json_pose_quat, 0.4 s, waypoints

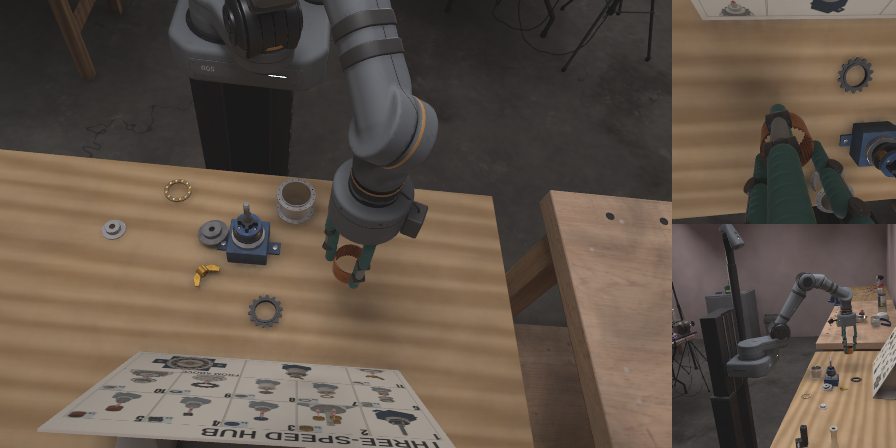R 532 254 136, 1 0 -100, 65 -76 1, 50. Base. Camera 868 162 795, -52 9 -85, -3 99 12
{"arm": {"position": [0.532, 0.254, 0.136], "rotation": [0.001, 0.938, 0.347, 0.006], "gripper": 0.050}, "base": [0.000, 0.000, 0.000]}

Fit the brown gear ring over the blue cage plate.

{"arm": {"position": [0.471, 0.126, 0.192], "rotation": [0.002, 0.965, 0.261, -0.002], "gripper": 0.048}}
